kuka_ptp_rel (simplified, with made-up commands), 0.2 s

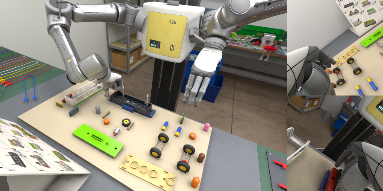R joints 87 46 -102 94 -50 81 53, 449 -113 50, -3 1 -100, -100 4 3, 43, tips 12 10 134, 16 91 136, 7 47 80, -11 43 71. L joints 123 89 -114 134 -106 58 -106, 472 257 216, 0 0 -100, -100 0 0, 104, tips 9 10 133, 25 -112 135, 6 -113 135, -11 -113 131. Torso joints 651. Base. Camera 943 293 505, -73 -35 -59, -47 88 6

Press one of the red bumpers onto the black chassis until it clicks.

R: PTP_REL {A1 0.73, A2 0.43, A3 0.42, A4 0.42, A5 0.53, A6 0.64, A7 0.36}
R: GRIP(42.7)
